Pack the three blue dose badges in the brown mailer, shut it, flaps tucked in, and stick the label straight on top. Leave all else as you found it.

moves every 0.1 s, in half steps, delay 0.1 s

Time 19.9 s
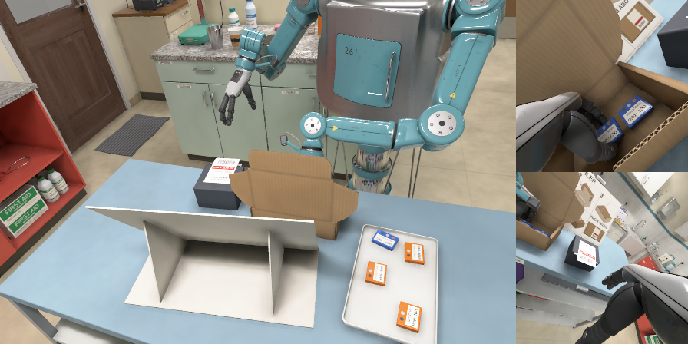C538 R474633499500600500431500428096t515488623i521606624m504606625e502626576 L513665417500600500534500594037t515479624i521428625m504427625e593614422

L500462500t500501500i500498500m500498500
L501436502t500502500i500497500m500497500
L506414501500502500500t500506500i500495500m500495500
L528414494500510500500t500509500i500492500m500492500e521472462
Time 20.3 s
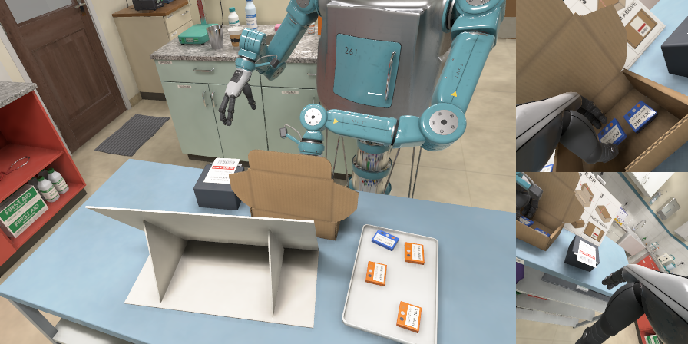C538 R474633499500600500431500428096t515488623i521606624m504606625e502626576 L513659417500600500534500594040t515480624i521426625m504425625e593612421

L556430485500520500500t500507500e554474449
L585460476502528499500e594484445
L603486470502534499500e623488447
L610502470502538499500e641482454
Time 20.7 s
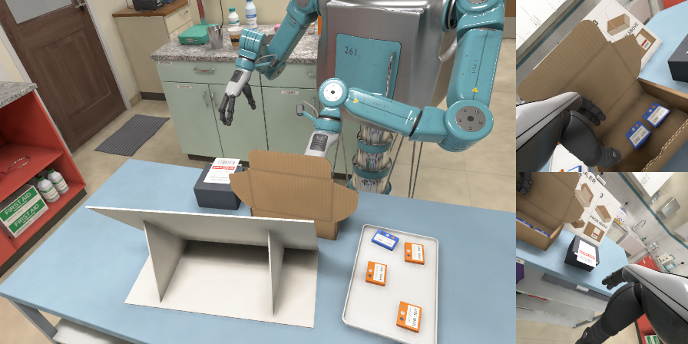C538 R474633499500600500431500428096t515488623i521606624m504606625e502625576 L524642415499600500546500589057t515489624i521418625m504417626e603607411

L608504471502538499500e645468463
L600502473500538497500
L587502472499538498500
L566502475500538500500
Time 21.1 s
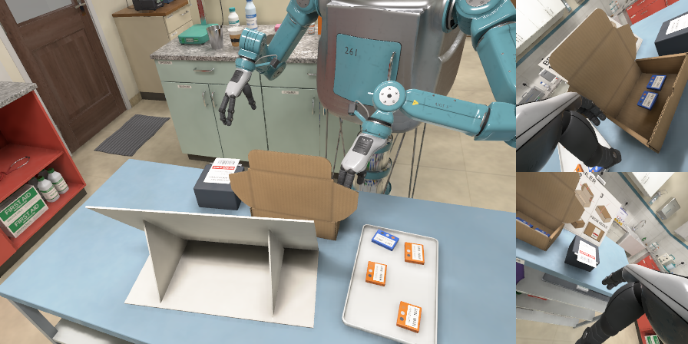C538 R475633499500600500431500428096t515488623i521606624m504606625e502626576 L547642409500600500569500573057t515489624i521417625m504417625e633601403

L546504478502538499500
L530504480502538499500
L522504479500538500500
L517504480501538502500
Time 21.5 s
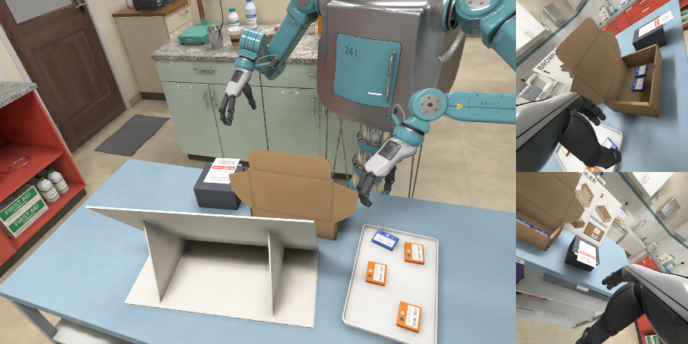C538 R475633499500600500431500428096t515488623i521606624m504606625e502626576 L558643404501600500586500550057t515489624i521417625m504417625e651592403

L514504482501538502500
L510504483500538500500
L507504482500538500500
L504506482500538500500
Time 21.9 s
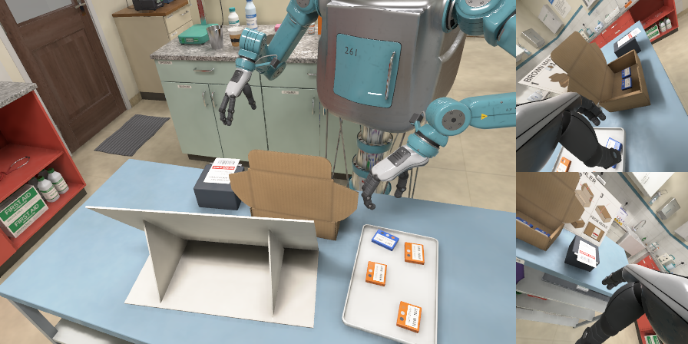C538 R475633499500600500431500428096t515488623i521606624m504606625e502626576 L561644400500600500597500524057t515489624i521417625m504417625e656586403

L501504482500540500500
L501506484500540500500
L499506486500540500500
L499506486500538500500
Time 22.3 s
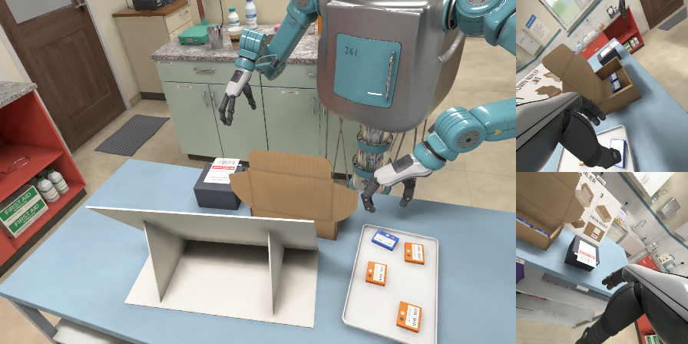C538 R474633499500600500431500428096t515488623i521606624m504606625e502626576 L561645396500600500600500496057t515489624i521417625m504417625e655584402

L498504484499538498500
L498506484499540498500
L498510484500540500500
L498512484500538500500
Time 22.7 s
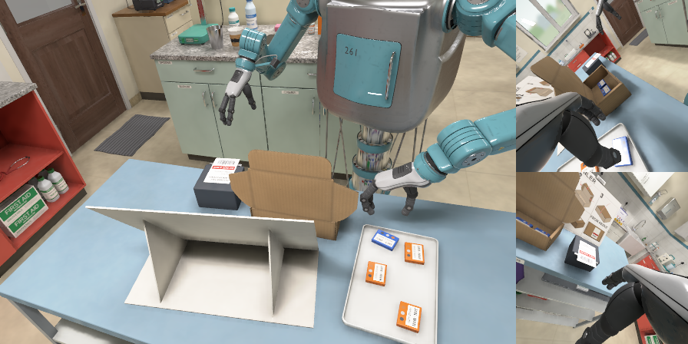C538 R474633499500600500431500428096t515488623i521606624m504606625e502626576 L561646393500600500595500468057t515489624i521417625m504417625e651586401

L500512483500538500500
L500520483500538500500
L499530486499534498500
L500540493499520498500
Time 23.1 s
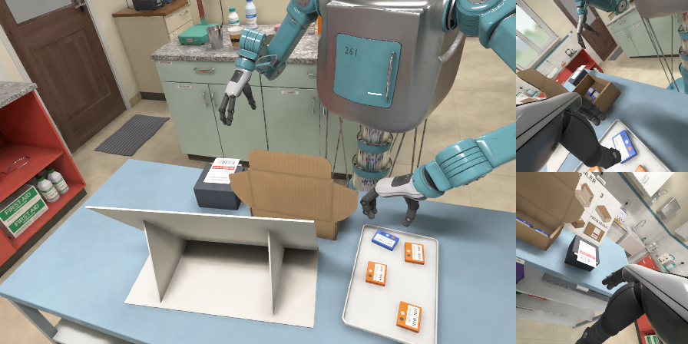C538 R475633499500600500431500428096t515488623i521606624m504606625e502626576 L561649390500600500582500443057t515489624i521417625m504417625e643590400

L500542497e484510502
L502528499
L500508500498500501500
hold
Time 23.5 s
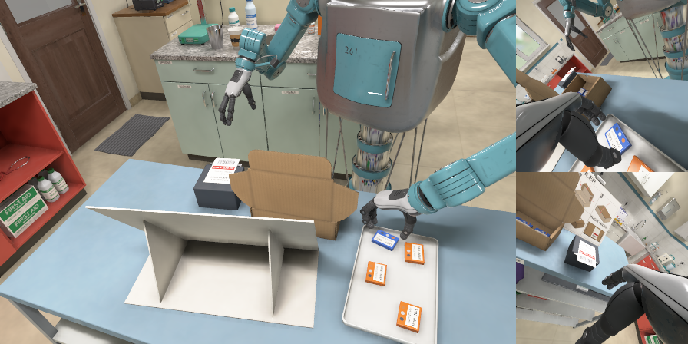C538 R474633499500600500431500428096t515488623i521606624m504606625e502625576 L561656389500600500576500436057t515489624i521417625m504417625e639592400

hold
L499518498
L499536498
L500542500
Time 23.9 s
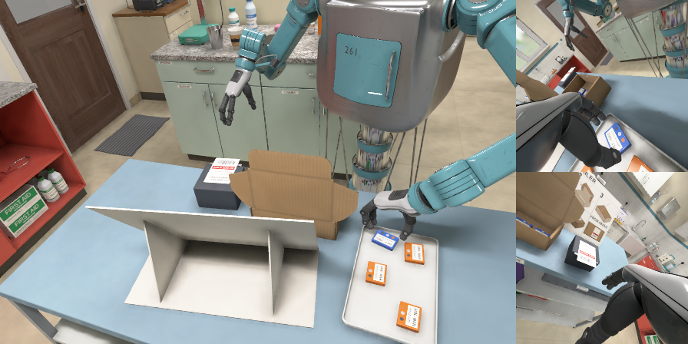C538 R474633499500600500431500428096t515488623i521606624m504606625e502625576 L561657389500600500576500435057t515489624i521417625m504417625e639593400

L502534499
L500520500
hold
hold
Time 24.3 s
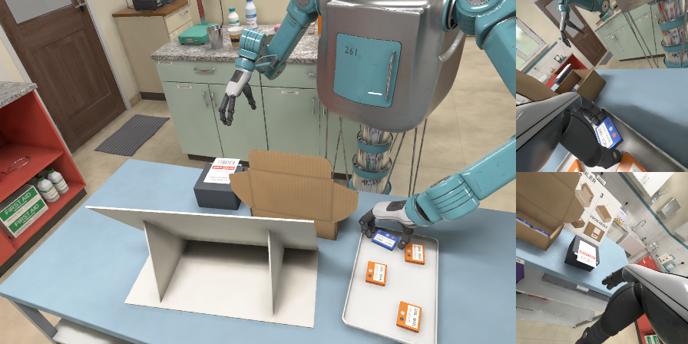C538 R475633499500600500431500428096t515488623i521606624m504606625e502625576 L560665388500600500576500435057t515489624i521417625m504417625e637596401

Lt500495500i500503500m500503500
Lt500493500i500505500m500505500
Li500505500m500505500
L502502499t501500500i500505500m500505500
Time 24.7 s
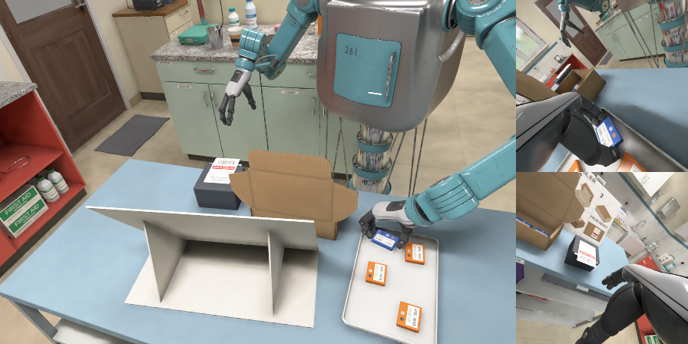C538 R474633499500600500431500428096t515488623i521606624m504606625e502625576 L560665389500600500576500435050t515485625i521420626m504420625e637596401

Lt500498500i500501500m500501500
Lt501493499i500503499m500501499
Lt501488498i500505499m500502499
Li500506499m500503499
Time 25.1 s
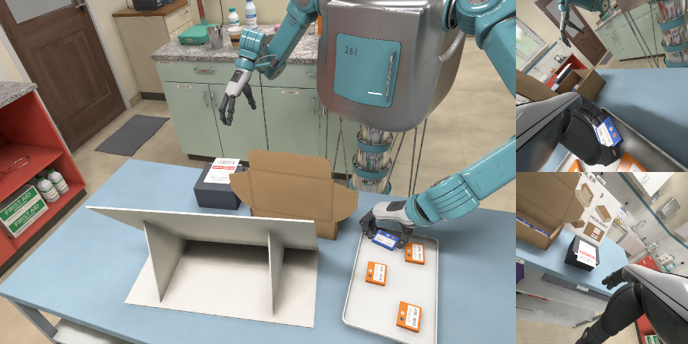C538 R474633499500600500431500428096t515488623i521606624m504606625e502625576 L561665388500600500576500435049t515485624i521421625m504420625e637596401

L500496500i500507500m500504500
L498470501500492500500t500490499
L498442501500482500500
L501426504500474500500
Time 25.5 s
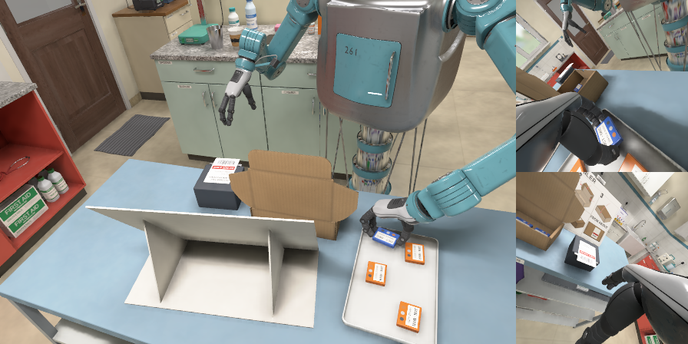C538 R474633499500600500431500428096t515488623i521606624m504606625e502625576 L560661388500600500579500439048t515484624i521421626m504421625e638595401

L500428507500468500500
L500444510501464502500
L500464513501462502500
L502478516500462500500
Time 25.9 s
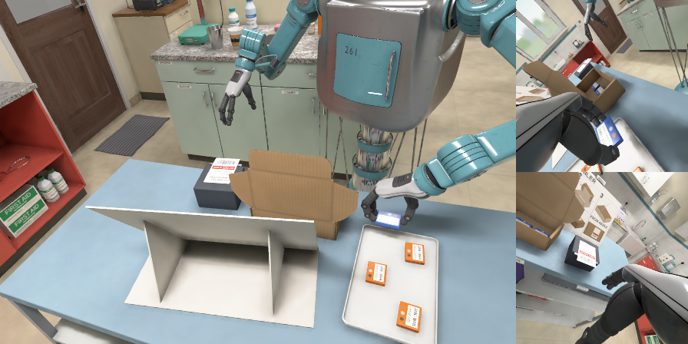C538 R474633499500600500431500428096t515488623i521606624m504606625e502625576 L561647390500600499591500459048t515484624i521421626m504421626e647588400

L502484519502462499500
L502488519503462500500
L500490517501462502500
L500494517500462500500e520486503
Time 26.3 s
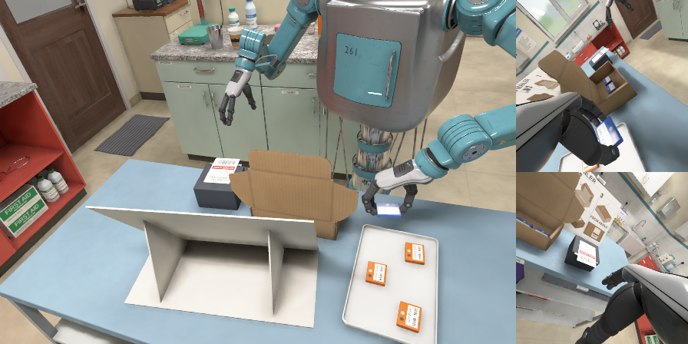C538 R474633499500600500431500428096t515488623i521606624m504606625e502625576 L561644394500600500599500486048t515484624i521421626m504421626e653585401

L500494520500462500500
L500496520500460500500
L499496518501460502500
L498498517501462502500
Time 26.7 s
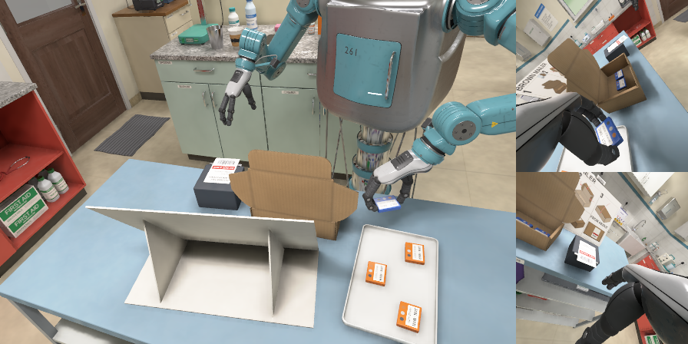C538 R474633499500600500431500428096t515488623i521606624m504606625e502626576 L561643398500600500599500515048t515484624i521421626m504421626e656583402

L494498519500462500500
L490498520500462500500
L487496520500462500500
L482498519502462499500
